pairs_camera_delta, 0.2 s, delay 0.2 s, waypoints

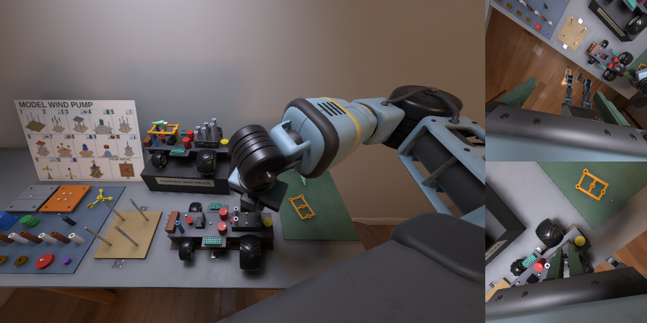R 40 107 433, 9 56 82, 87 36 -34, 10. L -298 -6 108, 0 71 71, 94 -24 24, 110. Base. Head -20 45. Camera 536, 0 -71 -71

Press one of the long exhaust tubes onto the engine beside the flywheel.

R: position x=+0 y=+1 z=+1 rotation rx=-0.6 ry=+0.8 rz=-0.7 grip=+9 | L: position x=+1 y=-2 z=+1 rotation rx=-0.1 ry=+0.0 rz=+0.0 | base forward=+0 left=+0 turn_left=+0.0 | head pan=+0.2 tilt=-0.7
